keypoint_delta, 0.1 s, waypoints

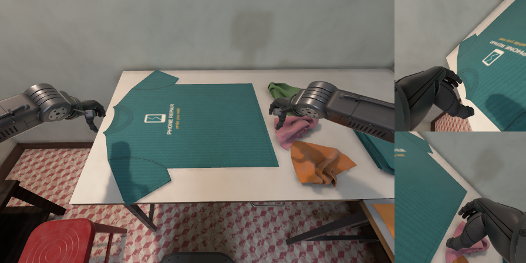R 270 469 421, 0 100 0, -2 0 100, 57, tips 13 5 105, 18 74 106, 3 74 105, -10 75 102, -23 76 91. L -339 469 412, 1 100 0, 2 0 -100, 57, tips 13 -5 105, 18 -74 105, 3 -74 105, -10 -75 102, -23 -76 91. Base. Head 0 52. Camera 1411, 0 79 62, 100 0 0

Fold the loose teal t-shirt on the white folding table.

R500520500500500496500500504t500500500i500499500m500501500r500500500l500500500 L500515500501500496499500504t500500500i500499500m500500500r500500500l500500500 B501500500 E496499
